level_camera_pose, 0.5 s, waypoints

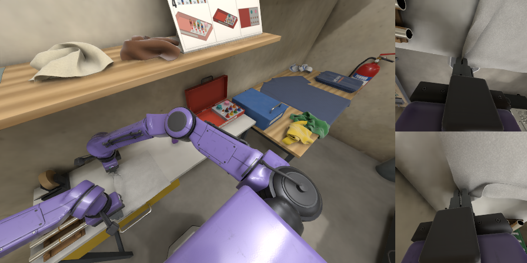R -413 595 292, -28 96 0, 61 18 -77, 8. L -304 589 102, 0 100 0, 79 0 62, 2. Base. Head -38 48. Camera 617, 0 74 67, 100 0 0
R397649323472596500561518423008 L424647275500600500579500562002 B500500500 E500500

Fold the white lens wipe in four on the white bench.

R391649318467594498561520423009 L424647276500600500579500562000
